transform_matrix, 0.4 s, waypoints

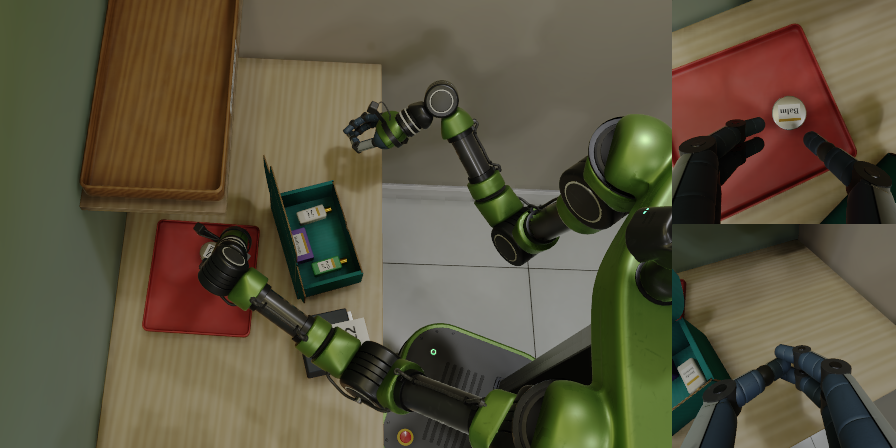R 561 -358 972, 74 0 -67, 0 -100 0, 0, tips 0 -2 140, 12 -1 145, -12 -1 145. L 733 8 927, 36 -7 -93, -18 -98 0, 40, tips 0 29 145, 12 -28 146, -12 -28 146. Base. Camera 389 442 2468, 8 -36 -93, -93 -35 6
right matrix: 0.672 0.003 0.741 0.561 0.002 -1.000 0.002 -0.358 0.741 0.000 -0.672 0.972; gripper: 0.000; thumb: 0.000 -0.002 0.140; index: 0.012 -0.001 0.145; middle: -0.012 -0.001 0.145
left matrix: 0.914 -0.180 0.363 0.733 -0.166 -0.984 -0.070 0.008 0.370 0.004 -0.929 0.927; gripper: 0.040; thumb: 0.000 0.029 0.145; index: 0.012 -0.028 0.146; middle: -0.012 -0.028 0.146
base: 0.000 0.000 0.000

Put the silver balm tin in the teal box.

right matrix: 0.673 0.001 0.740 0.561 -0.003 -1.000 0.004 -0.358 0.740 -0.004 -0.673 0.972; thumb: 0.000 -0.010 0.143; index: 0.012 0.005 0.147; middle: -0.012 0.005 0.147
left matrix: 0.913 -0.176 0.368 0.741 -0.162 -0.984 -0.069 0.001 0.374 0.004 -0.927 0.922; gripper: 0.039; index: 0.012 -0.027 0.146
